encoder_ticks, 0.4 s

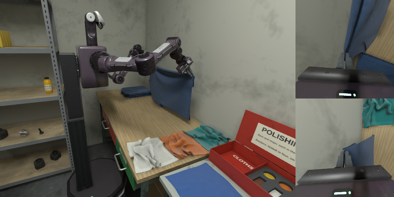R joints 96 62 -74 92 -71 -19 25, 663 -339 1238, 71 0 -70, -70 0 -71, 4. L joints 43 -1 13 102 -4 -99 -99, 664 296 1240, 71 0 -70, -70 0 -71, 3. Torso joints 820. Base. Camera -101 -1163 1441, 43 84 -34, 89 -45 3
3137,2750,1207,3097,1246,1834,2330,4,2538,2034,2193,3203,2004,922,925,3,820,0,0,2048

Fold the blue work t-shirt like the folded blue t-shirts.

3096,2814,1206,3197,1242,1835,2373,0,2447,2026,2193,3291,2042,894,886,0,821,0,0,2048
